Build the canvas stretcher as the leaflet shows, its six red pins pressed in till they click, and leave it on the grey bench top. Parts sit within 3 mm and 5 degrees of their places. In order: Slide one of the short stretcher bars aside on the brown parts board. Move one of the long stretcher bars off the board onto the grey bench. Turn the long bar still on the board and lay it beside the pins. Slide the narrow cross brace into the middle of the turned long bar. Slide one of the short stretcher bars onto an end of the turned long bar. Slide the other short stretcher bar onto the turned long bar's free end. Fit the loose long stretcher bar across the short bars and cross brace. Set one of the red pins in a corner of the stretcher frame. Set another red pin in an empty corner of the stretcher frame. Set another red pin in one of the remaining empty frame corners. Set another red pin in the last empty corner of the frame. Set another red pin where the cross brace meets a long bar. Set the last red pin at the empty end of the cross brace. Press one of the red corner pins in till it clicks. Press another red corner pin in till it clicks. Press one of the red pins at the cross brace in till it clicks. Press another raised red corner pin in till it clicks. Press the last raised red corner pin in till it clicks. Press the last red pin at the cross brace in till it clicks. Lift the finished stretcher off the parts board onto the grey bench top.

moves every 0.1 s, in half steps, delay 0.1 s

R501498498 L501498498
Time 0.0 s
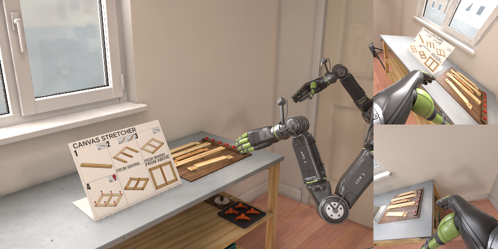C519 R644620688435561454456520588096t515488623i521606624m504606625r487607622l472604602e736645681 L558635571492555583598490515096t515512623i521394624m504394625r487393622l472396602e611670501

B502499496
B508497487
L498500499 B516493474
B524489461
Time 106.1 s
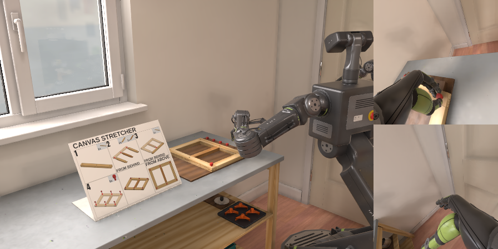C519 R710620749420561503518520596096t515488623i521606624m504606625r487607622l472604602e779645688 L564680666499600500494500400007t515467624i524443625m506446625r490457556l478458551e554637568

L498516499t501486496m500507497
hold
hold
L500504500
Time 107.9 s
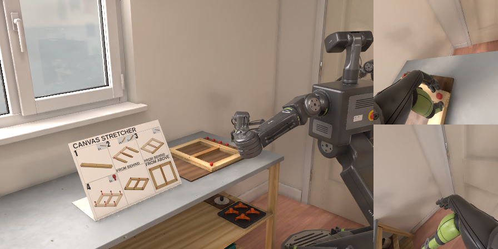C519 R710620749421561503518520596096t515488623i521606624m504606625r487607622l472604602e779645688 L564682666499600499493499400028t515475624i524432625m506431625r490459562l478460556e554638568

L488468527m500501500l500500502
L479462545r500500502
L470470557l500500501e481512557
L468484563e498558568
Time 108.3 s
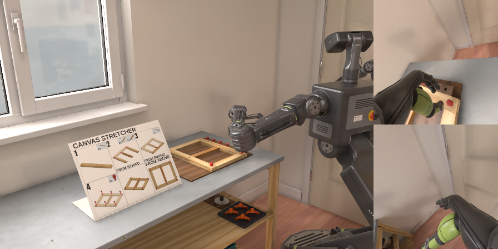C519 R710620749421561503518520596096t515488623i521606624m504606625r487607622l472604602e779645688 L560675673498600499493499400026t515474624i524432625m506432625r490459565l478461559e550633573

L468492567e505570577
L466498573
L464508578502500501500
L469512565
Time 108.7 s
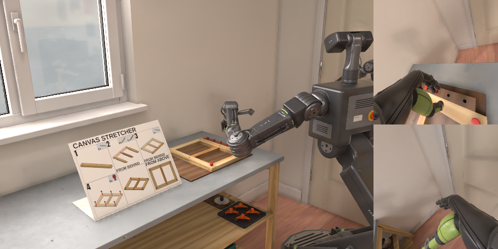C519 R710620749421561503518520596096t515488623i521606624m504606625r487607622l472604602e779645688 L553674688499600499494499400026t515474624i524432625m506432625r490460566l478461559e550645590

L480512542
L491506518
L496500505
hold
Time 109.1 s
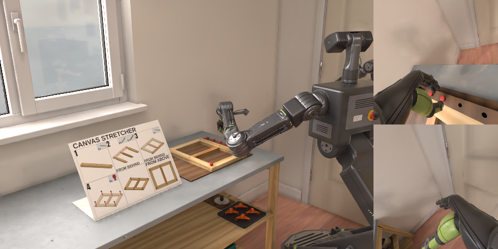C519 R710620749421561503518520596096t515488623i521606624m504606625r487607622l472604602e779645688 L549677695499600499494499400026t515474624i524432625m506432625r490460566l478461559e551649600

hold
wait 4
L501506498
L501512498
L501520498
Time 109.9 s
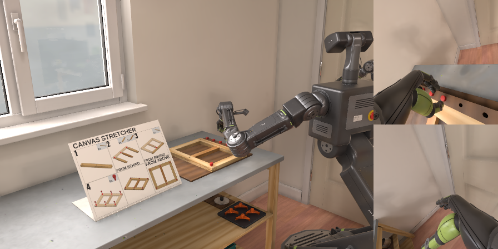C519 R710620749421561503518520596096t515488623i521606624m504606625r487607622l472604602e779645688 L549677695499600500494500400026t515474624i524432625m506432625r490460566l478461559e551649600

L499526497
L499524497
L500514500
L500506500
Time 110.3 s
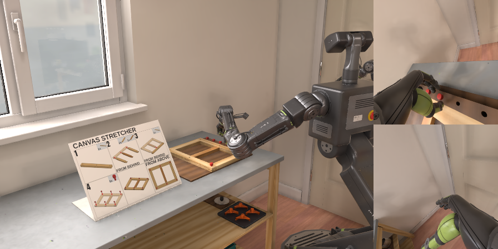C519 R710620749421561503518520596096t515488623i521606624m504606625r487607622l472604602e779645688 L549682695499600500494500400026t515474624i524432625m506432625r490460566l478461559e552651599

hold
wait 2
L501498498500498500500t500495500i500505500m500505500
hold
Lt500495500i500505500m500505500
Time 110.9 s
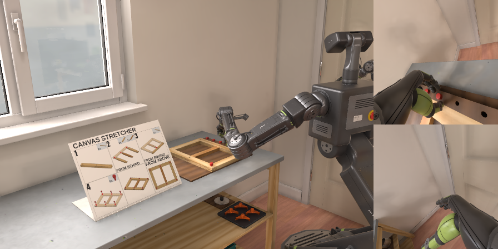C519 R710620749421561503518520596096t515488623i521606624m504606625r487607622l472604602e779645688 L549683695499600500494500400025t515473624i524433625m506433625r490460566l478461559e552651599

L500498500500502500500t500496500i500505500m500505500
Lt500496500i500505500m500505500
Lt500496500i500505500m500505500
Lt500495500i500506500m500505500
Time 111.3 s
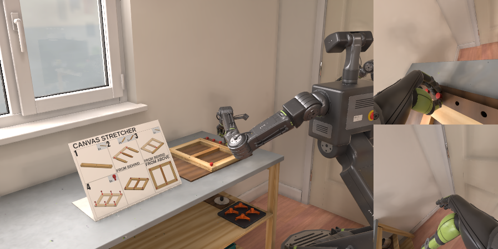C519 R710620749421561503518520596096t515488623i521606624m504606625r487607622l472604602e779645688 L549683695499600500494500400012t515467624i524440626m506440626r490460566l478461559e552651599

Lt500501500i500501500m500505500
Lt500496499i499503499m500502499
Lt501490497i499504498m500503498r500500498l500500499
L501492498t501484495i498506498m500504497r500500497l501500497
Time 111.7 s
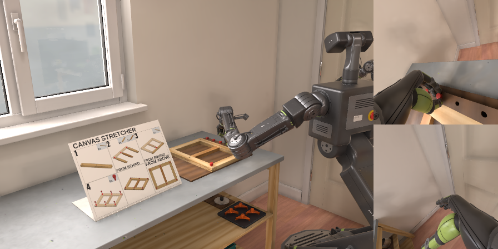C519 R710620749421561503518520596096t515488623i521606624m504606625r487607622l472604602e779645688 L549683695499600500494500400010t515468625i524442626m506444626r490460566l478461559e552651599

L501484498t501488496i499505498m500503498
L498472499t501489497i499506498m500505498r500500497
L498468499i499507498r500500497l501499497
L490470498500498500500
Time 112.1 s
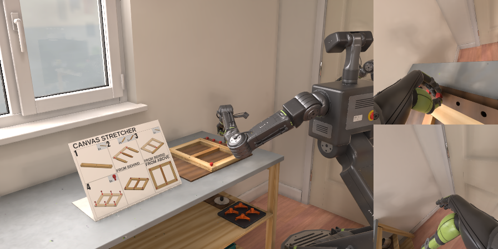C519 R710620749421561503518520596096t515488623i521606624m504606625r487607622l472604602e779645688 L549680695499600500494500400008t515465624i524442626m506443625r490460563l479461557e551650599

L477476498500494500500r500500497
L448476495500484500500r500500497l500500498
L422476492500476500500
L398484487500472500500
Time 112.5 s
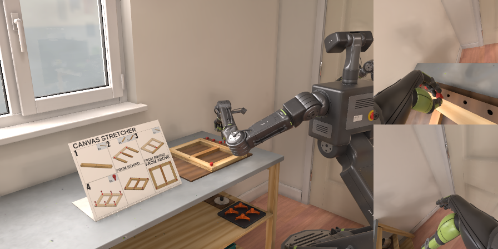C519 R710620749421561503518520596096t515488623i521606624m504606625r487607622l472604602e779645688 L543674695499600500499500400008t515466625i524442626m506443625r491460559l479460554e550647600

L385492487500468500500r499499498l500499498
L381496487500466500500
L380498489500466500500t502487496
L380498489502466501500t502486495i498508497m499506497r500499499l500499499
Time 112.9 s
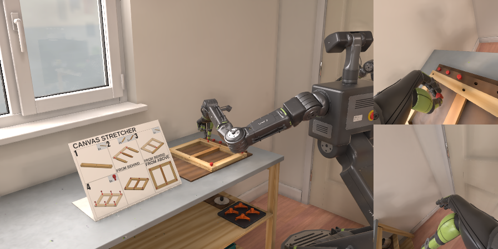C519 R710620749421561503518520596096t515488623i521606624m504606625r487607622l472604602e779645688 L520672691500600499522499403008t515466625i524442626m506443625r490459557l479459551e548644600

L381498487501466503500t502485495m499507497r500498499
L381500487499464502500i498509497
L382500490499466502500
L388506490499468502500m500506497
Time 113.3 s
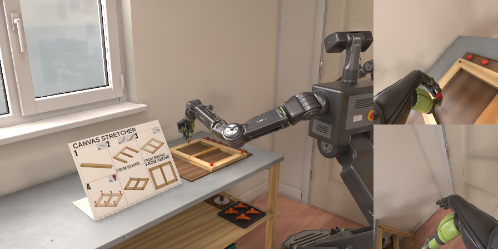C519 R710620749421561503518520596096t515488623i521606624m504606625r487607622l472604602e779645688 L494672688501600500547499412007t515465624i524442626m506444625r490457556l478458551e547641608

L399510490501470503500
L426518493500478504500
L453520495499486504500
L477518498
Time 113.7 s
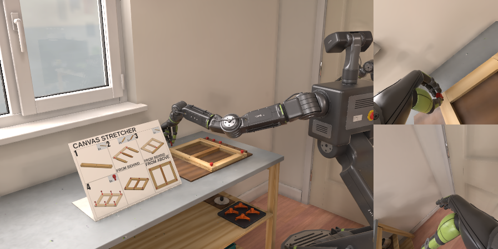C519 R710620749421561503518520596096t515488623i521606624m504606625r487607622l472604602e779645688 L473675686501600500564500423007t515465624i524442626m506444625r490457556l478458551e546634621

L494510500
L500504500
hold
hold
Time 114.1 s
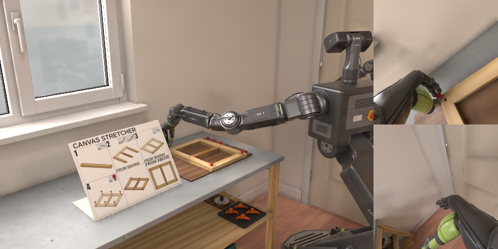C519 R710620749421561503518520596096t515488623i521606624m504606625r487607622l472604602e779645688 L470679685500600499566499425007t515465624i524442626m506444625r490457556l478458551e547633625

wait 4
L501496498
hold
L503496499
L503496499
hold
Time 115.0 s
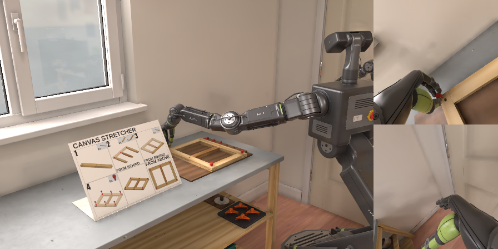C519 R710620749421561503518520596096t515488623i521606624m504606625r487607622l472604602e779645688 L470678685500600499566500425007t515465624i524442626m506444625r490457556l478458551e547633624

hold
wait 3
L506498496
L511498493
L513498494i498510496m500505498
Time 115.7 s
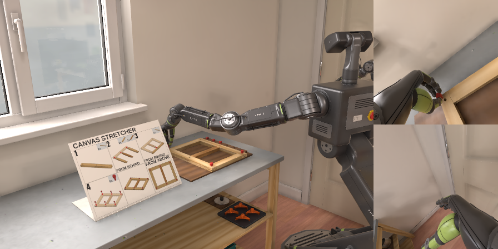C519 R710620749421561503518520596096t515488623i521606624m504606625r487607622l472604602e779645688 L471678685500600499566500425007t515465624i524442626m506444625r490457556l478458551e547633623

L510498497
L505500498
hold
L501502498
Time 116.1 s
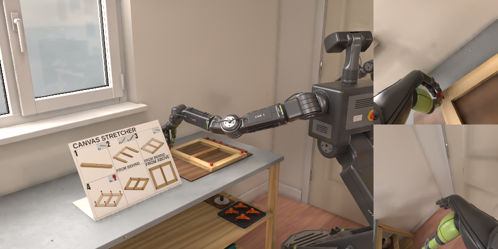C519 R710620749421561503518520596096t515488623i521606624m504606625r487607622l472604602e779645688 L472679684500600499566500425007t515465624i525443626m506444625r490457556l478458551e547636620

L501504498
L503508499
L502506501
L500502500
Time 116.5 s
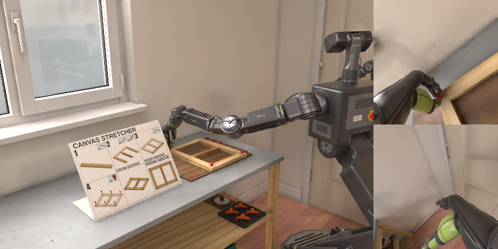C519 R710620749421561503518520596096t515488623i521606624m504606625r487607622l472604602e779645688 L473680684500600499566500425007t515465624i525443626m506444625r490457556l478458551e547636620

hold
hold
L501506498
L501512498
